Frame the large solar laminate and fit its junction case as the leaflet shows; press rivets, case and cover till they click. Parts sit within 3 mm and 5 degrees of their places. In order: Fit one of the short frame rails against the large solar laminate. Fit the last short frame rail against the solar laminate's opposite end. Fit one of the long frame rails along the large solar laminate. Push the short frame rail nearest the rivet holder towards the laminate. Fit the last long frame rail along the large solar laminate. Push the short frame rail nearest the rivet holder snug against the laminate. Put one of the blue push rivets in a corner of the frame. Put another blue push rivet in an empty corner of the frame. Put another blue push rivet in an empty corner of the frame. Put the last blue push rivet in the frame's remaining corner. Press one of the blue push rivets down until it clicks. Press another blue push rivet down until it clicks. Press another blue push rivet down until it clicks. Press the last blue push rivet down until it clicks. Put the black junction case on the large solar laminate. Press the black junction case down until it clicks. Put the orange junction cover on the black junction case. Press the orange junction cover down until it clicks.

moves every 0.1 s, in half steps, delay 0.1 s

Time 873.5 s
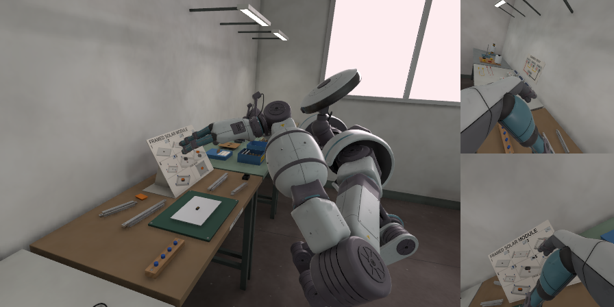C518 R488586602452543424418509557119t521486652i530630654m506630655e619622681 L479556452431555547562510578119t521513652i530370654m506370654e564595358

hold
R500496500 L500494500e492506506
R500482500e499490498 L502482501e480516517
R502468501e499476498 L502468501e473514525
R502456501e498462499 L500456500499500502500e472504529
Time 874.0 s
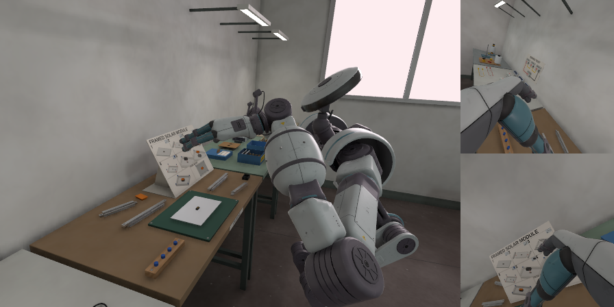C518 R488584602452543424418509557119t521486652i530630654m506630655e619621681 L479554452431555547562510578119t521513652i530370654m506370654e562597360

R500446500e495454503 L500446500e467496532
R500442500e494448505 L502442501e465488533
R500452500500500500500e499454502 L500452500e475484526
R500458500e500458500 L498458501e482482524
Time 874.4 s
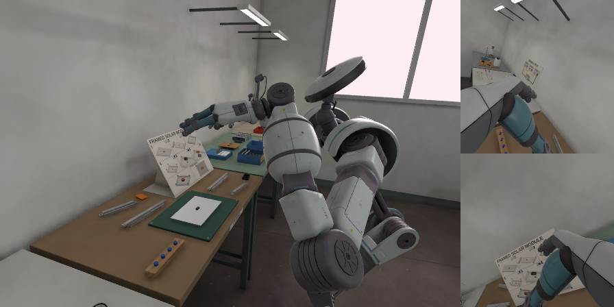C518 R488571602451543424418509557119t521486652i530630654m506630655e617611681 L480541452431554548562511578119t521513652i530370654m506370654e555596366

R500458500e500458500 L500456500e482482524
R500458500e500458500 L500458500e485482523
R500460500e500460500 L498460499e484484524
R498460499e500460500 L498460501e483486528
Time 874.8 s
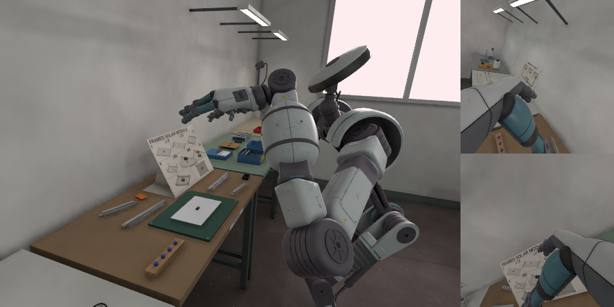C518 R488562602452543424418509557119t521486652i530630654m506630655e617602681 L480532451431554547562511578119t521513652i530370654m506370654e552592371

R498466501e502462499 L498466501e485490529
R499478502e506472495 L498478499e491500531
R500492500e503488497 Le488516532
hold
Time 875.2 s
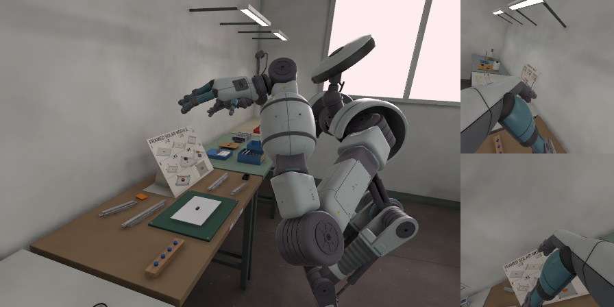C518 R488556602451543424418509557119t521486652i530630654m506630655e618594681 L479526452431555547562510578119t521513652i530370654m506370654e549590378

hold
hold
L500498500
hold
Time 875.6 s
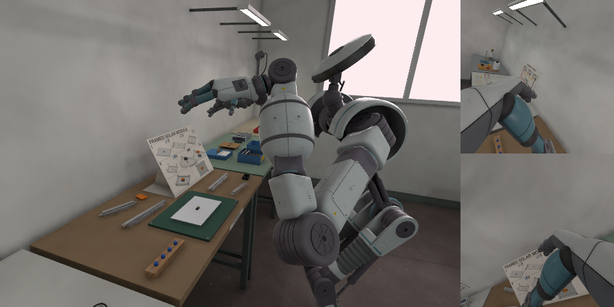C518 R488556602452543424418509557119t521486652i530630654m506630655e618594681 L479526452431555547562510578119t521513652i530370654m506370654e548592380

R500500500 Li499500500m500506500
Li496500500m500535495
Li494500499m501565470
Li493500499m502562449
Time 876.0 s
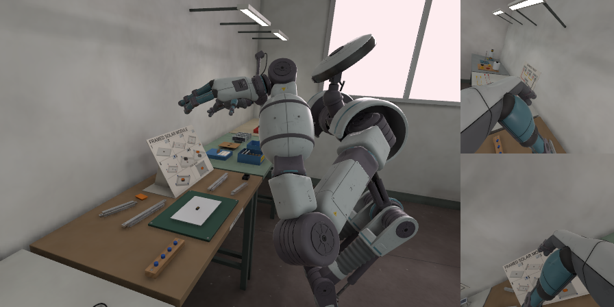C518 R488556602451543424418509557119t521486652i530630654m506630655e618594681 L479526452431555547562511578111t521514652i527371654m506394652e548592380

Lm503536448
Lm502512469
hold
Lm500501496
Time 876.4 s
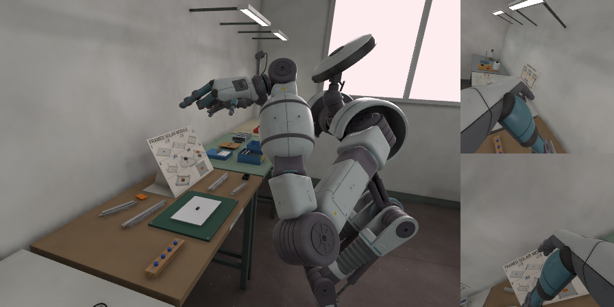C518 R488556602451543424418509557119t521486652i530630654m506630655e618594681 L479526452431555547562511578085t521514652i522370653m509445595e548592380

Lt500499500i500505502
L499504510498502499500t500496501i500511502e502490494
L497512524497504497500t500493501i500514501e508476481
L492520539493508496500t500491501i500513500e510462474
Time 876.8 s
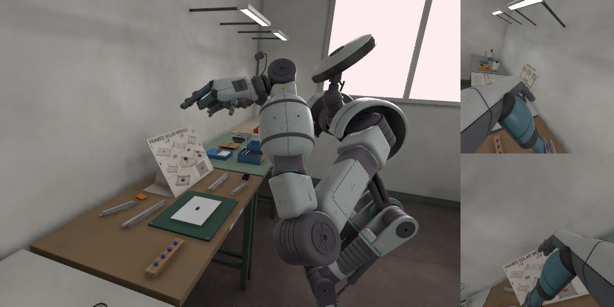C518 R488556602451543424418509557119t521486652i530630654m506630655e618594681 L479527453432555547562511577078t522511652i522379655m508446593e548591379

L490528553490514497500t500490501i500510500e508466480
L487536569489518497500t500490500i500510500e488486505
L486544581485520493500t500489500i500511495
L487548590483520493500t500489500i501511489
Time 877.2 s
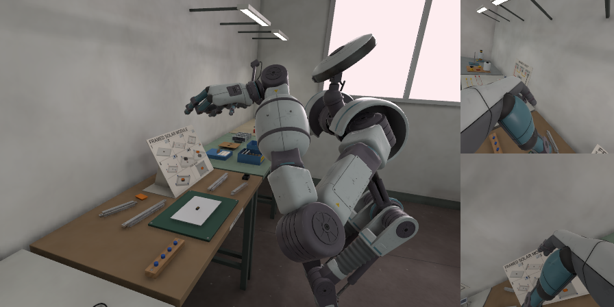C518 R488556602451543424418509557119t521486652i530630654m506630655e618594681 L477534466438561549570515569058t522498653i522394654m508446593e548585377

L491550591485522495500t500491498i502509484
L498548589485522495500t500490493i502508486e465512540
L503550587485522495500t501489485i501503492e467508540
L507550586483522495500t502490482i501504497e466510542
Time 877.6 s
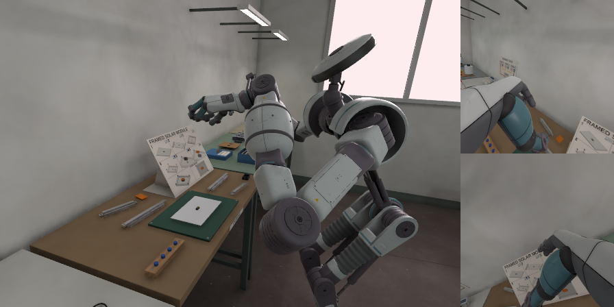C518 R488556602451543424418509557119t521486652i530630654m506630655e618594681 L476545486449570549581520555037t522484649i524408637m508446593e539588386

L511554587483524495500t502492487i501504499e468512545
L515554588485524495500t501496494e470512543
L518554585485524495500t500497498
L524554580483524495500
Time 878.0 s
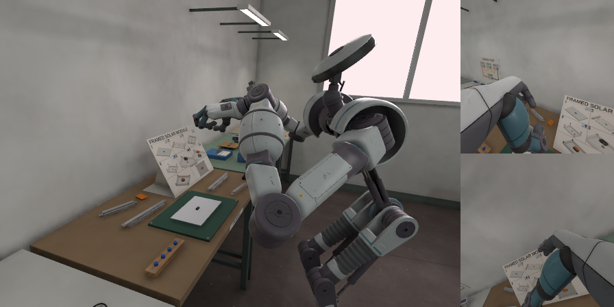C518 R488556602451543424418509557119t521486652i530630654m506630655e618594681 L479557505460578547590523538025t524475634i525412635m508446593e532590396

L528558580482524497500t500498500
L531560576482524497500t500499500i500501500e479512542
L534562575482524497500i499499500e481510540
L537564570482524497500t500499500i499500500e484512539
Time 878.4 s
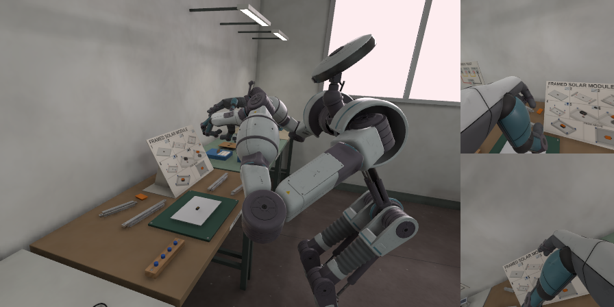C518 R488556602451543424418509557119t521486652i530630654m506630655e618594681 L486571522470586542595525518023t524473633i525412635m508446593e526594406

L540566567480524496500e484512539
L544568563480524496500e486516540
L547568560480524498500e488516538
L550572555480526498500e491518535
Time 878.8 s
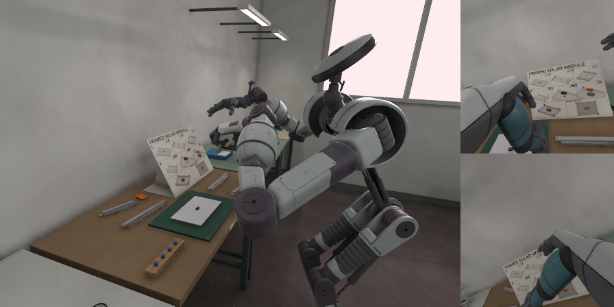C518 R488556602451543424418509557119t521486652i530630654m506630655e618594681 L494584535477591534597524499023t524472633i525412635m508446593e522596415

L551572551480526498500e493516531
L553576545480526498500e495516530
L554576537478526497500e498516527
L553580533478524496500e498518529
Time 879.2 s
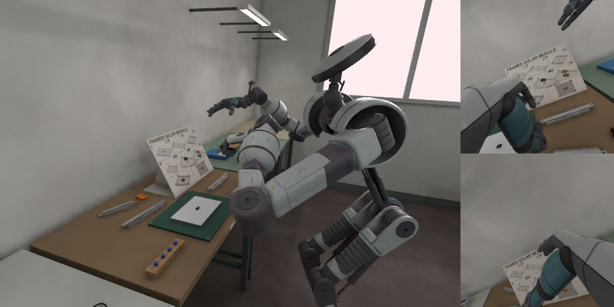C518 R488556602451543424418509557119t521486652i530630654m506630655e618594681 L507602547484597521594521474023t524472633i525412635m508446593e521600422

L547580531478522496500e495514532
L534578527475518494500e490510539
L514576523471510491500e488506547
L501570519473504492500
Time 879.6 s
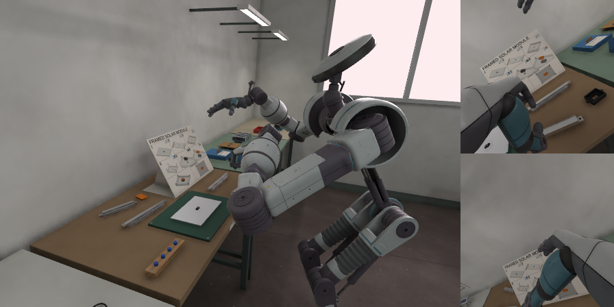C518 R488556602451543424418509557119t521486652i530630654m506630655e618594681 L516620552489599504590511458023t524472633i525412635m508446593e519603430

L492560514475500492500
L493548508483500495500
L497536503
L498520499
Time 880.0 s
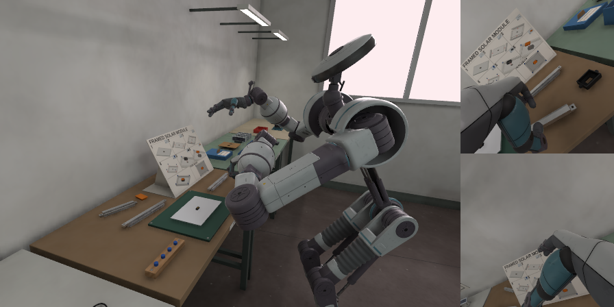C518 R488556602451543424418509557119t521486652i530630654m506630655e618594681 L515633555494599488590500456023t524472633i525412635m508446593e518605439

L501506498
hold
hold
L499512504e500498500
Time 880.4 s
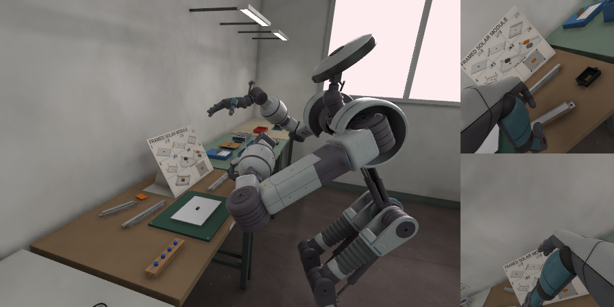C518 R488556602451543424418509557119t521486652i530630654m506630655e618594681 L515634554494599489590500456023t524472633i525412635m508446593e519606438

L498526506
L496534505
L498540506
L501538504
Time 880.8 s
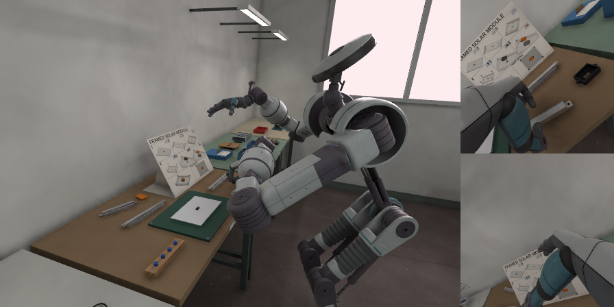C518 R488556602451543424418509557119t521486652i530630654m506630655e618594681 L514640556494599488590500456023t524472633i525412635m508446593e519607438

L499534502e507510492
L498526499
L500518500
L502514499i500499501
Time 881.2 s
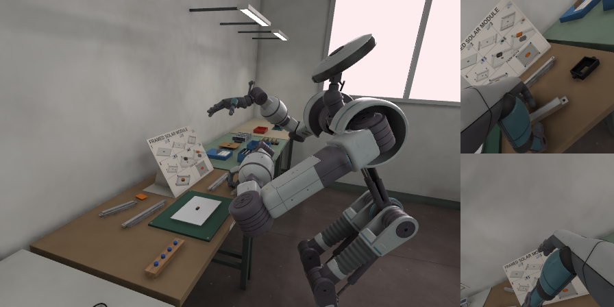C518 R488556602451543424418509557119t521486652i530630654m506630655e618594681 L514646556493599489590501456022t524472633i525413634m508446593e521610437

hold
Li499499502
Li499499503
Lt500499501
L502508501t500495501i500503502
L502506499t500495500
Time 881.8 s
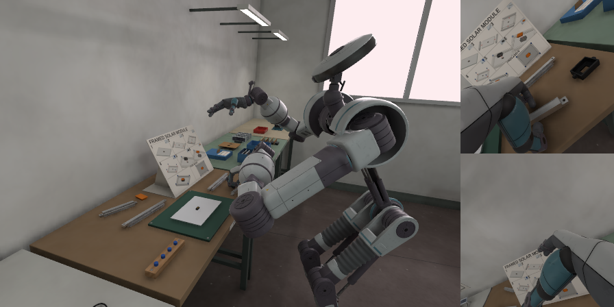C518 R488556602451543424418509557119t521486652i530630654m506630655e618594681 L514646556493599490590502456022t524471633i525413634m508446593e522610437

L502506499i500504501
Lt500498500i500504501
Li500504501
Lt500498500i500504501
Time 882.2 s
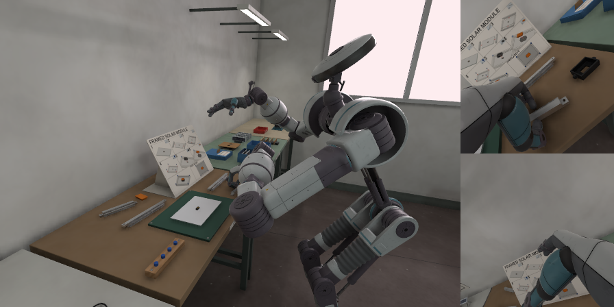C518 R488556602451543424418509557119t521486652i530630654m506630655e618594681 L514646556493599489590501456014t524466633i526417634m508446593e522610437

Lt500498500i500504501
Lt500497500i500504501
Lt500497500i500504501
Lt500497500i500504501
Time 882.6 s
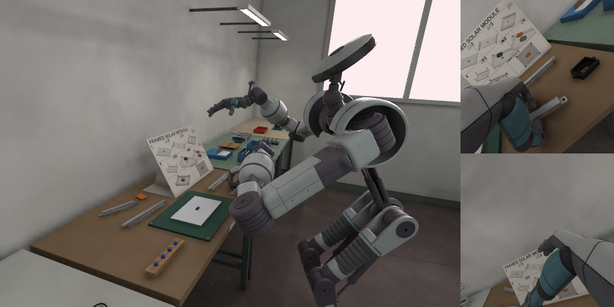C518 R488556602451543424418509557119t521486652i530630654m506630655e618594681 L514646556493599489590501456009t524464633i526422634m508446593e522610437

Lt500497500i500504501
Lt500501499i500500501
Lt500499498i500502499m500500497
L502504501t501496497i501504498m500501496
L502496501t501494498m500500496
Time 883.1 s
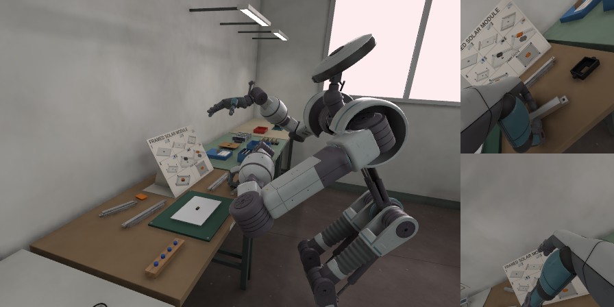C518 R488556602451543424418509557119t521486652i530630654m506630655e618594681 L514646556494599489590501456008t524463633i527424634m508446592e522610437

L502484499t501494498i501505499m500500496
L499470496502502501500m500500496
L494460492503504503500i501506499m500500496
L485454474506512506500t501494499i501506498m500500496e495466455
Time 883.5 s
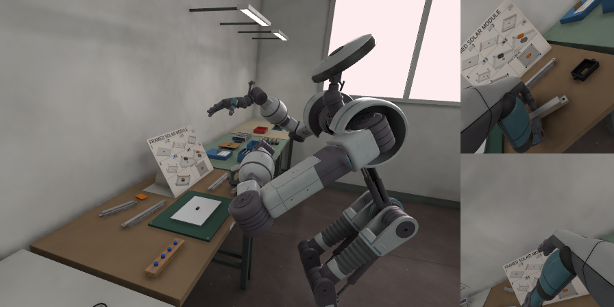C518 R488556602451543424418509557119t521486652i530630654m506630655e618594681 L514643556494599489590501456006t524461632i527425634m508446587e521609437

L478452456509520511500m500500496e503456415
L472450441512526514500t500493498i500506497m500500496e520452387
L467446436514528515500e533450372
L464448433514530515500i501507497m500499498e545448372
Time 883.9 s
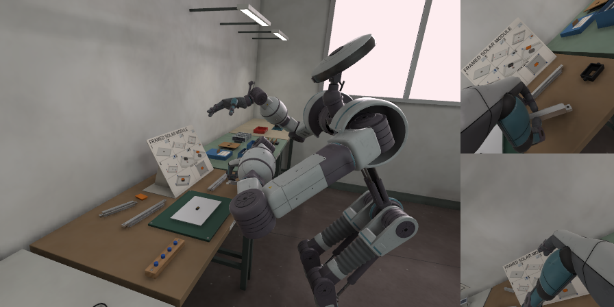C518 R488556602451543424418509557119t521486652i530630654m506630655e618594681 L509632548485599497582511444004t524461633i527426635m508446582e522601421

L464454433510530514500e551446373
L462460432507530512500m500498498e555440381
L456468430505530512500e558434392
L455476428500532508500
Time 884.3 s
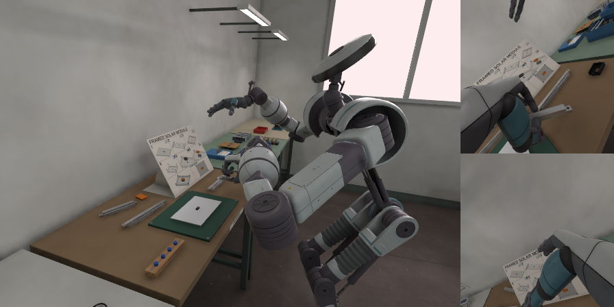C518 R488556602451543424418509557119t521486652i530630654m506630655e618594681 L501622534475596508566523428005t524461633i527426635m508445579e532589395

L454484425496532507500
L450492424492532506500
L450498424488532505500
L448498424486532504500
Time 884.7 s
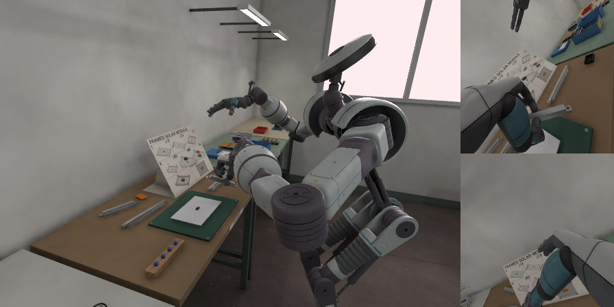C518 R488556602451543424418509557119t521486652i530630654m506630655e618594681 L492618520471595511548525416005t524461633i527426635m508444578e543574377

L448500424486532504500
L450504424489532503500
L449510426491532502500
L449518426494532498500
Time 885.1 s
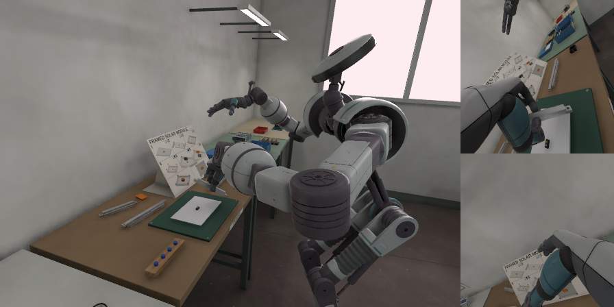C518 R488556602451543424418509557119t521486652i530630654m506630655e618594681 L480619502470595509521516404005t524461633i527426635m508444578e549562369

L451522429497532495500
L451530429501530490500e499516504
L452536429504530487500e490526512
L454538432505532485500e482530518
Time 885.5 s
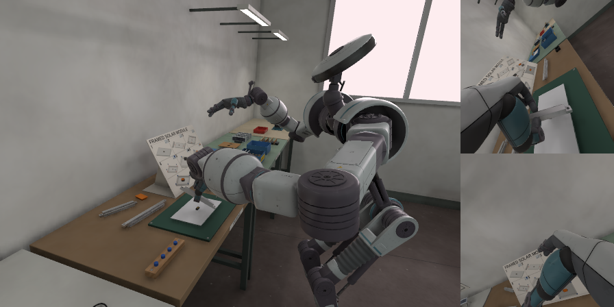C518 R488556602451543424418509557119t521486652i530630654m506630655e618594681 L470624486476596514498514401005t524461633i527426635m508444578e551562367

L456542437507530485500
L460538446506526487500
L470534455503522489500
L482532476500514492500
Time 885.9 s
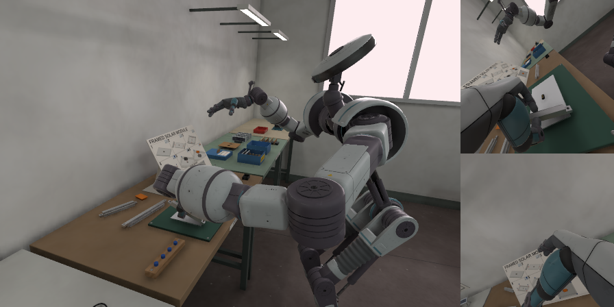C518 R488556602451543424419509557119t521486652i530630654m506630655e618594681 L461632472490597523478521405005t524461633i527426635m508444578e547569372

L494528492
L501518498t502494499
L502506501t502497500i501504498m500500501
Lm500501502
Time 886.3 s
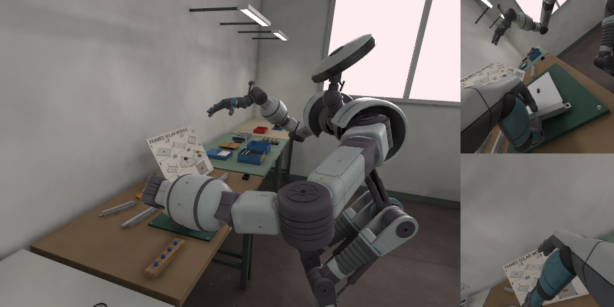C518 R488556602451543424418509557119t521486652i530630654m506630655e618594681 L458637469495597525473523406005t524461633i527426635m508444578e544573375

Lt501498499i501503498
Lm500501502
L499502502498502493500e486496510
L499502502496502486500
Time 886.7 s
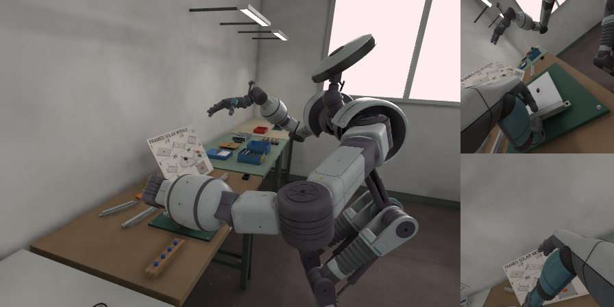C518 R488556602451543424418509557119t521486652i530630654m506630655e618594681 L459637469495597524473522406005t525461633i527426635m508445580e544573375

L497504503495502482500
L499506504494504479500
L499504504494504479500
L499504504495504482500t500497499i500504498
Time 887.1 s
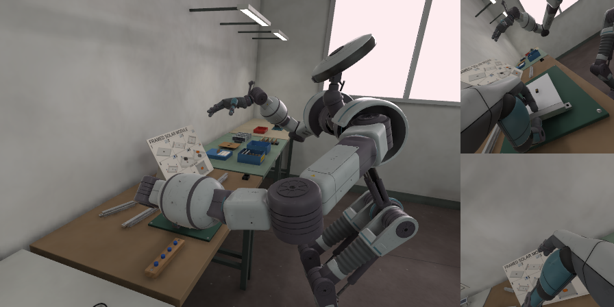C518 R488556602451543424418509557119t521486652i530630654m506630655e618594681 L459638469506598521474522406005t525461633i527426635m508445581e538573380

L499508504496502486500e477496522
L499512502497502491500
L500516500497502495500
L500520500499500498500
